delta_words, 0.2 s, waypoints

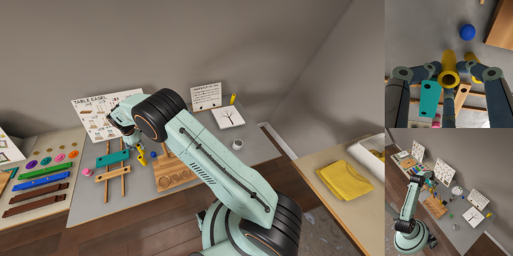R -315 668 375, 1 100 0, 5 0 -100, 27, tips 0 -21 146, 18 11 146, -19 10 146. Base. Head -17 53. Camera 1562, 0 79 61, 100 0 0

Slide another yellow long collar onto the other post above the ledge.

R right 5 up 32 near 1 tipaway 0 close 15t500508497i490494496m511494495 B500500500 E500500
